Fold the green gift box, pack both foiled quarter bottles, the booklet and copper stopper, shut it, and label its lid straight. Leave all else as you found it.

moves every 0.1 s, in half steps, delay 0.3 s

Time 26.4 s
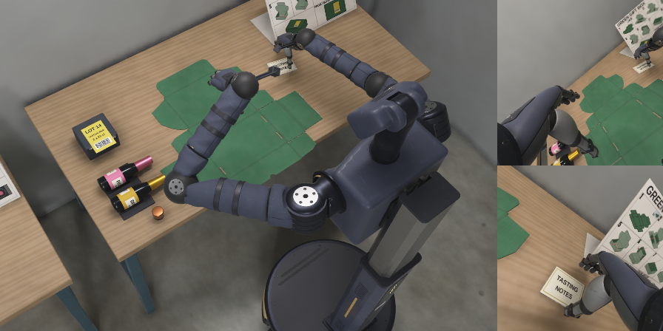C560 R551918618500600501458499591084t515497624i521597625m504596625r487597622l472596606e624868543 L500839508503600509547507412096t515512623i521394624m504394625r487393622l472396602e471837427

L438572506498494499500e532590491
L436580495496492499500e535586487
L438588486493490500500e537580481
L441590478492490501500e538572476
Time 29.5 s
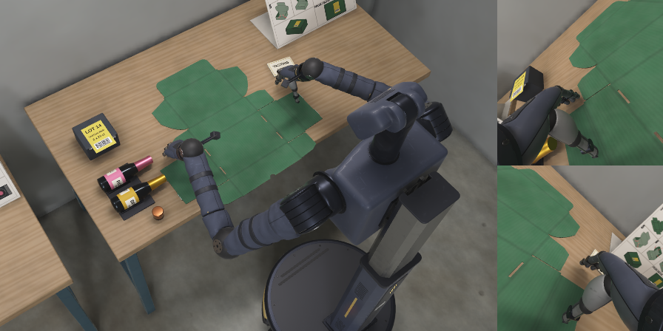C560 R554919572505600494441508580096t515488623i521605625m504607625r487607622l472604602e643881535 L462924502506600494560492420096t515512623i521394624m504394625r487393622l472396602e502891412

R500510500
hold
hold
hold
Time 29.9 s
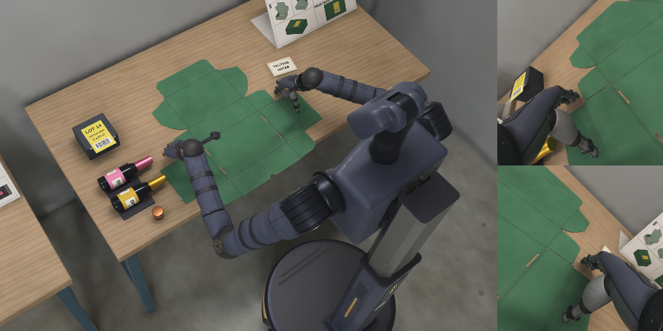C560 R554924570505600493440509579096t515488623i521606624m504607625r487607622l472604602e644882533 L462925502506600494560492420096t515512623i521394624m504394625r487393622l472396602e502891412

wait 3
R500502500 L500502500
R500506500 L500506500
R500510500 L502510501
R500510500 L500510500
R501510498 L501510498
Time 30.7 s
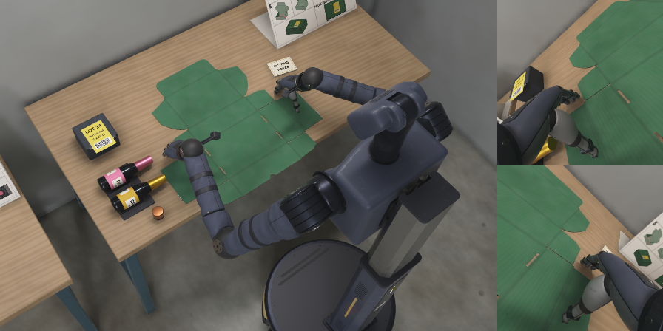C560 R554925570505600493440509579096t515488623i521606624m504607625r487607622l472604602e644883533 L462925502505600494560492420096t515512623i521394624m504394625r487393622l472396602e502891412

R501510498 L501510498
R501508498 L500510500
R500508500 L500508500
R500500500 L500500500
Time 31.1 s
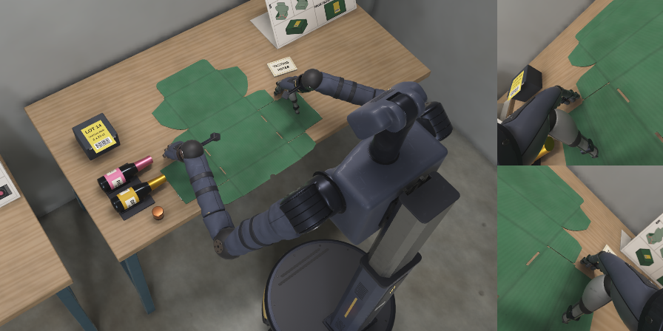C560 R554927570505600493440509579096t515488623i521606624m504607625r487607622l472604602e644883532 L462927502506600494560492420096t515512623i521394624m504394625r487393622l472396602e502892412

hold
hold
hold
hold
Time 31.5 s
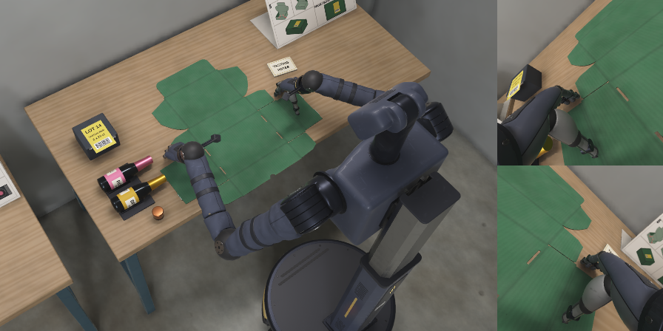C560 R554928570505600493440508579096t515488623i521606624m504607625r487607622l472604602e644883532 L462928502505600494560492420096t515512623i521394624m504394625r487393622l472396602e503892412

hold
hold
hold
hold
hold
hold
Lm500499500
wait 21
Lm500500501
Lm500500501
Lm499500500
Lm500500499
hold
hold
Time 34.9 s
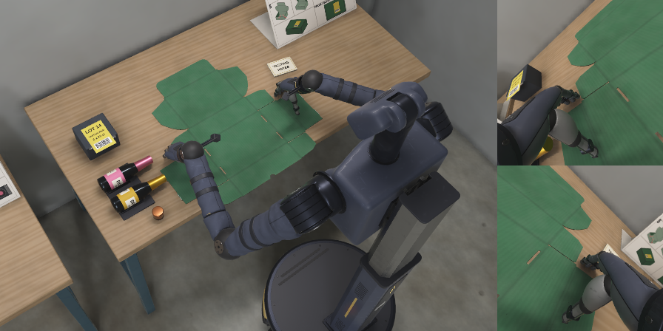C560 R554928570505600493440509579096t515488623i521606624m504607625r487607622l472604602e644883532 L462927502505600494560492420096t515512623i521394624m504394626r487393622l472396602e503892412

hold
hold
hold
hold
hold
Lm500500501
hold
hold
hold
hold
hold
hold
hold
Lm501500499
hold
hold
hold
hold
hold
Lm499500501
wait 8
Lm500500499
hold
hold
hold
hold
hold
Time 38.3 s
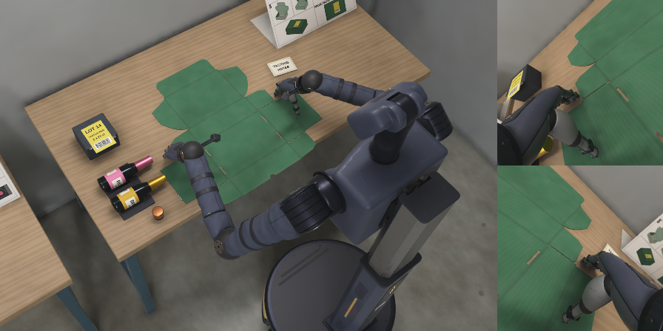C560 R554928570505600493440509579096t515488623i521606624m504607625r487607622l472604602e644883532 L462928502505600494560492420096t515512623i521394624m504394625r487393622l472396602e503892412

Lm500500501
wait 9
Lm500499499
hold
hold
hold
hold
Lm500500501
hold
hold
hold
Lm500501500
hold
hold
hold
hold
hold
hold
hold
Rm500499500
hold
hold
hold
Rm500500501
hold
hold
Rm500501500
Rm500501499 Lm500501500
hold
hold
hold
hold
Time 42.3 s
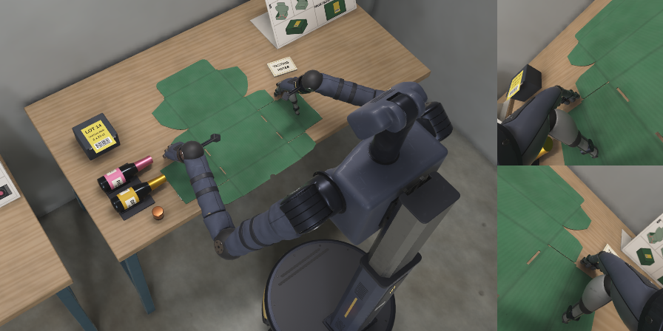C560 R554928570505600493440509579096t515488623i521606624m504607625r487607622l472604602e644883532 L462928502505600494560492420096t515512623i521394624m504394625r487393622l472396602e503892412

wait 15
R509502492 L508502493497498500500
R520502483 L515504484m500500501
R535502477m500499501 L528504479m500501500
R545502474498502499500 L540504477498502499500
R549502475m500498501 L547504478
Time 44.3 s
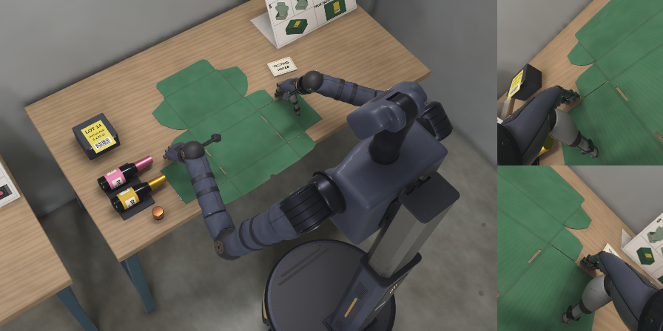C560 R556928568505600493440508579096t515488623i521606624m504608625r487607622l472604602e646884531 L464928500505600493560492421096t515512623i521394624m504392625r487393622l472396602e503892410

R549502475498502499500 L550504477498502499500
R551502476m500497500 L551504479m500502501
R552502474498502499500m500496500 L551502479498502499500m500503501
R550502473 L551502479
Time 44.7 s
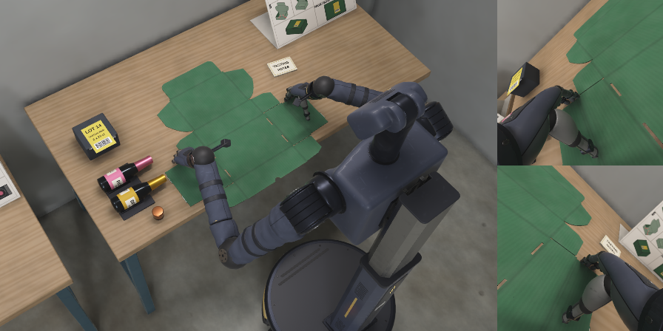C560 R566928563505600493441508580096t515488623i521606624m504608625r487607622l472604602e657884529 L473928496505600493560492420096t515512623i521394624m504393625r487393622l472396602e507895404

R549502475498502499500m500497501 L550504477498504499500m501503501
R544502478m500498501 L546504479m501503501
R537502481498502499500 L539504482
R521502488 L524506491m501504501
